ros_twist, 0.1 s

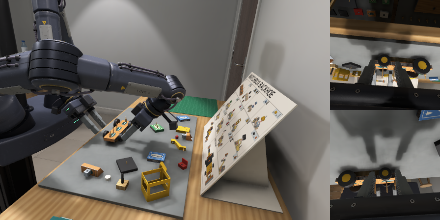R 454 -45 47, -63 -2 -78, 2 -100 0, 40. L 345 -44 53, 70 0 -72, 0 100 -1, 40. Base. Camera 686 -622 369, -17 92 -35, 98 21 7

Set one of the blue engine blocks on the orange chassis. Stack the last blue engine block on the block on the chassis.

right_twist: {linear: {x: 0.084, y: -0.046, z: 0.007}, angular: {x: -0.02, y: -0.47, z: 0.07}}
right_gripper: {position: 0.040}
left_twist: {linear: {x: 0.036, y: 0.047, z: 0.215}, angular: {x: -0.09, y: 0.32, z: 0.15}}
left_gripper: {position: 0.061}
cmd_vel: {linear: {x: 0.000, y: 0.000}, angular: {z: 0.00}}
